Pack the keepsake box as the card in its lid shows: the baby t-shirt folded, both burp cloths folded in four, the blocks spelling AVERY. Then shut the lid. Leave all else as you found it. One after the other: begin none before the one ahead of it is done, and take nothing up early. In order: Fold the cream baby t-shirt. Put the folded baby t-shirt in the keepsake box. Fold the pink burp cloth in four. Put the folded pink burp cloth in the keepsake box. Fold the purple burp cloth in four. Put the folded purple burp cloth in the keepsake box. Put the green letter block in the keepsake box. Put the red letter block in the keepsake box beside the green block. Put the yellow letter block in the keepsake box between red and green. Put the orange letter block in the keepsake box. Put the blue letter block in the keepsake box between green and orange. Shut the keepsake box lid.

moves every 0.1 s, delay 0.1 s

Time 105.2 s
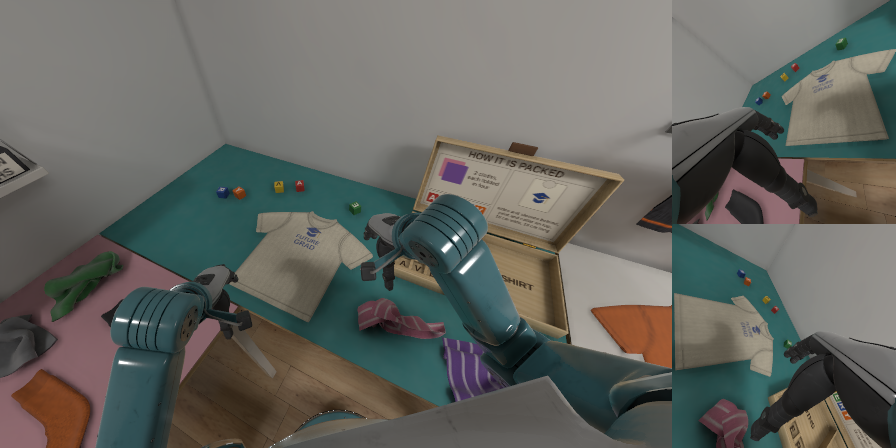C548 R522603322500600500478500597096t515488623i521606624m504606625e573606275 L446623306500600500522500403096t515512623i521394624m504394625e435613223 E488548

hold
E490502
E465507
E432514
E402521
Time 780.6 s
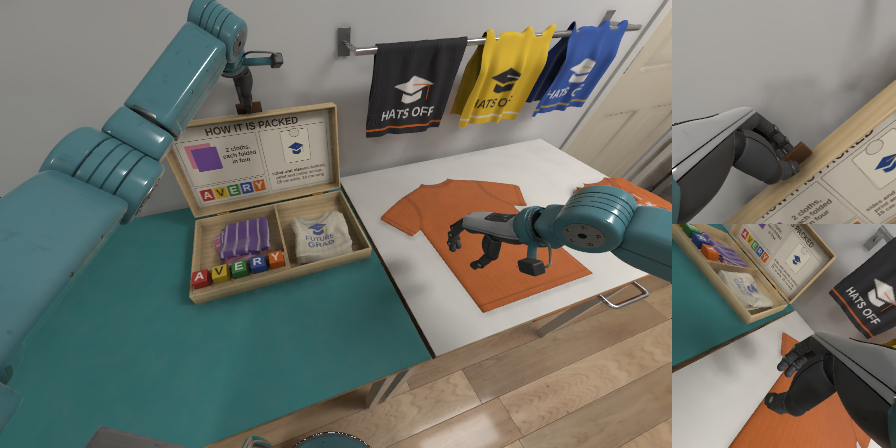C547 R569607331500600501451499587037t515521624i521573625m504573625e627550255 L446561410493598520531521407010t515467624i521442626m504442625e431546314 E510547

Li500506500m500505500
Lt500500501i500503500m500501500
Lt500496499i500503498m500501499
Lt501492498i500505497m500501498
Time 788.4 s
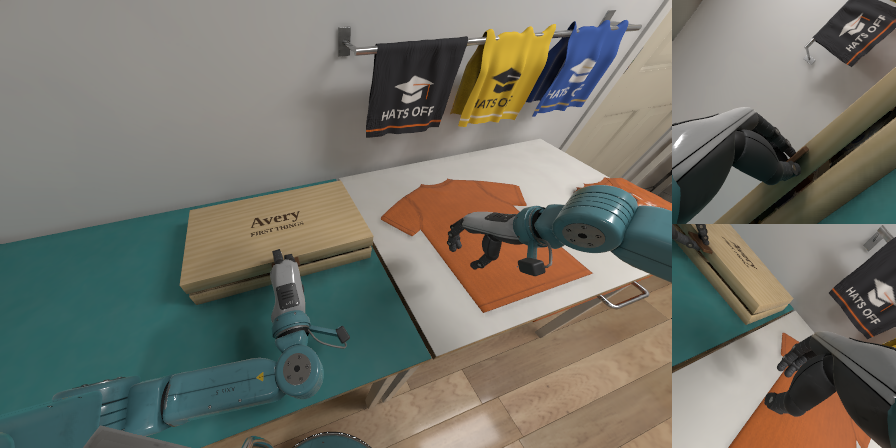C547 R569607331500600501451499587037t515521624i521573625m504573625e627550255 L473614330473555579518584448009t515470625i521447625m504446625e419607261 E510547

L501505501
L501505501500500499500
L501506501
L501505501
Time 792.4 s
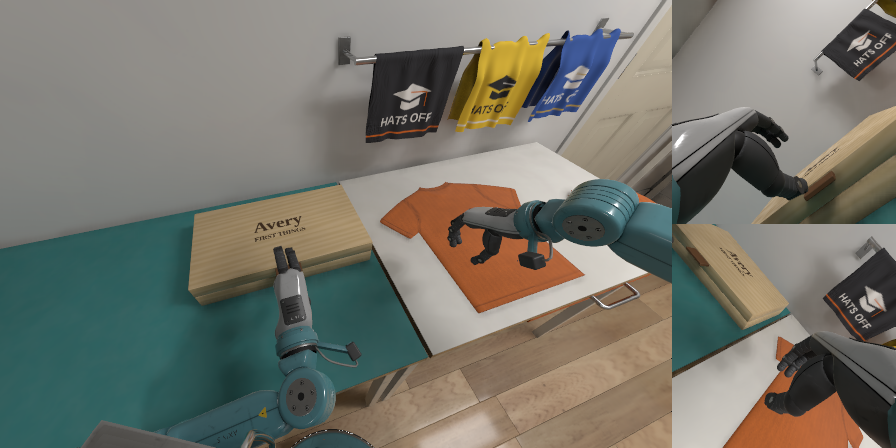C547 R569605334500600501451499587037t515521624i521573625m504573625e626555255 L477608322473554580518584449062t515492624i521415626m504414625e426613244 E510547

R500479500e495487497 L500479500e506480486
R500480500e495487498 L500480500e506480487
R500480501e495487498 L500480500e506480487
R500481500e495488498 L500480500e506480488
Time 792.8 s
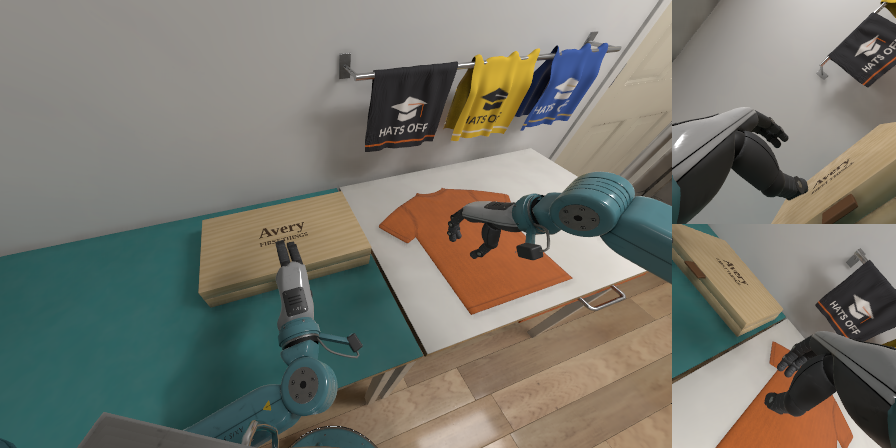C547 R569605337500600501451499587037t515521624i521573625m504573625e624559257 L478607325473554580518584449062t515492624i521415626m504414625e430613241 E510547

R500481500e494489498 L500481500e507480487
R500483500e494490498 L500482500e507480487
R500488500e493492497 L500487500e507480487
R500495501499500500500e494500498 Le507488488
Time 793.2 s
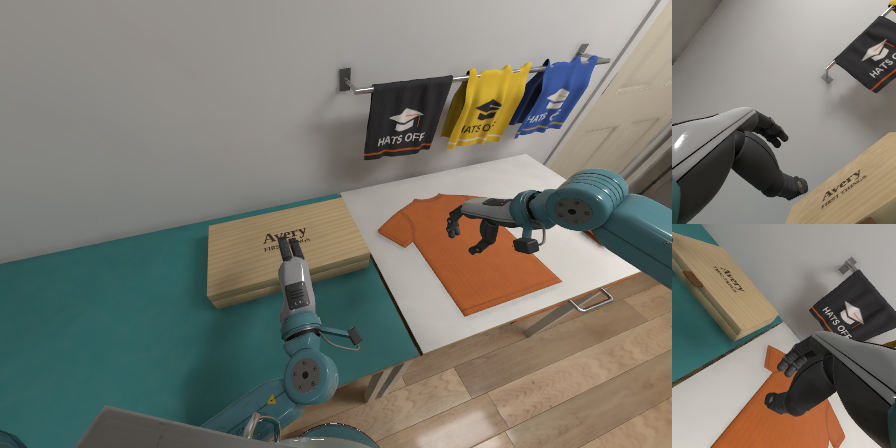C547 R570605340500600501451499587037t515521624i521573625m504573625e622563259 L478608327473554580518584449062t515492624i521415626m504414625e433614238 E510547

Re497503500
R500501500
hold
hold
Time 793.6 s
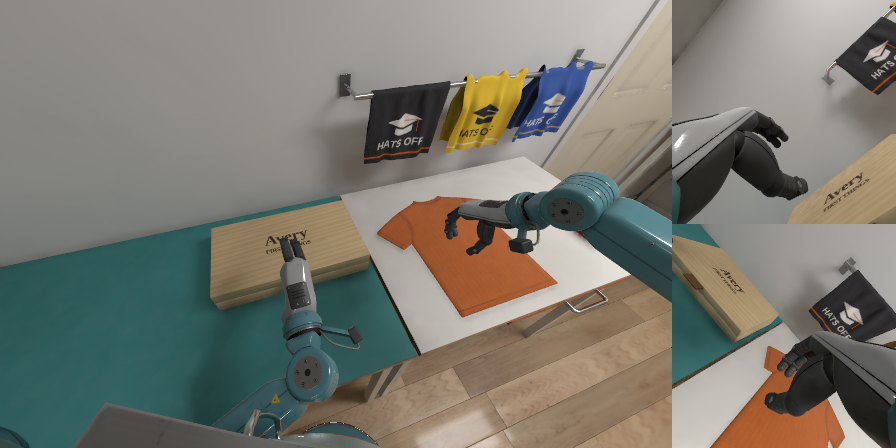C547 R570607340500600500451500587037t515521624i521573625m504573625e621566259 L478610328473554580518584449062t515492624i521415626m504414625e435614235 E510547

hold
hold
hold
hold
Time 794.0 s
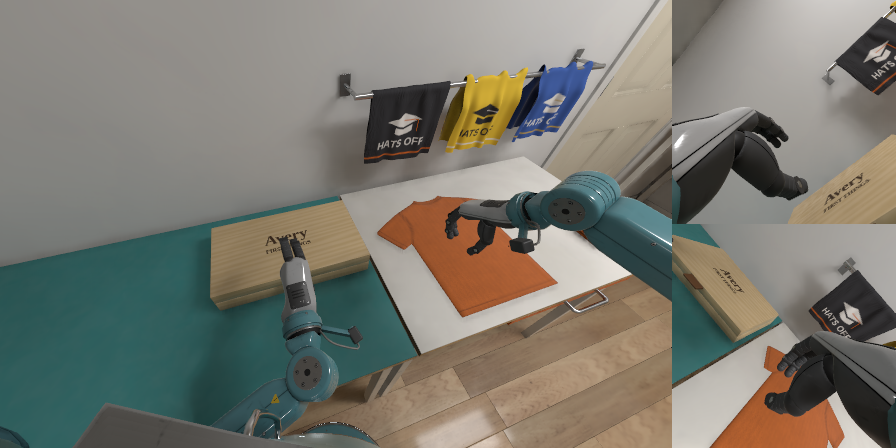C547 R570607340500600500451500587037t515521624i521573625m504573625e621566259 L478610328473554580518584449062t515492624i521415626m504414625e435614235 E510547

hold
hold
hold
hold
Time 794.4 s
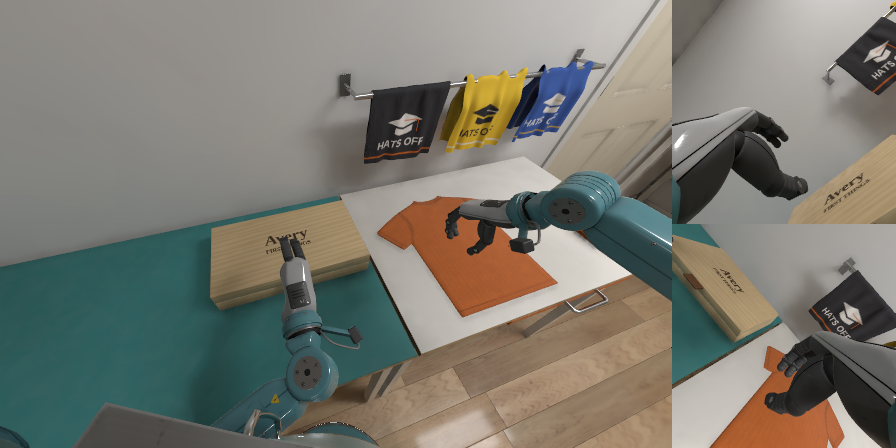C547 R570607340500600500451500587037t515521624i521573625m504573625e621566259 L478610328473554580518584449062t515492624i521415626m504414625e435614236 E510547

hold
hold
hold
hold
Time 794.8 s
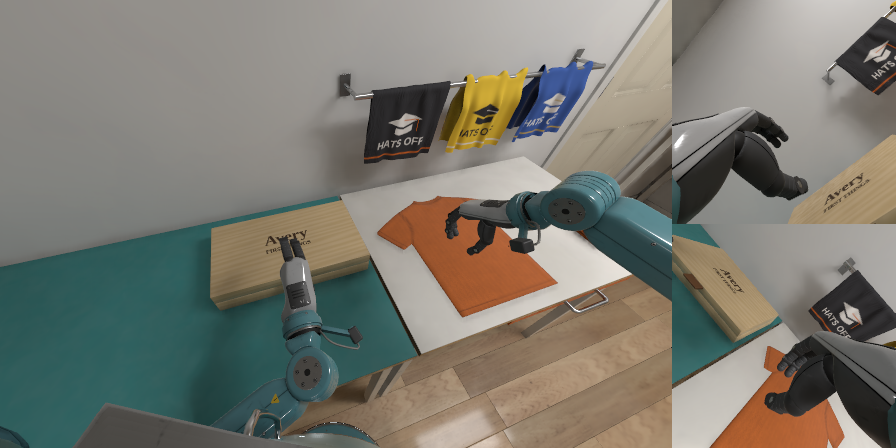C547 R570607340500600500451500587037t515521624i521573625m504573625e621566259 L478610328473554580518584449062t515492624i521415626m504414625e435614236 E510547

done
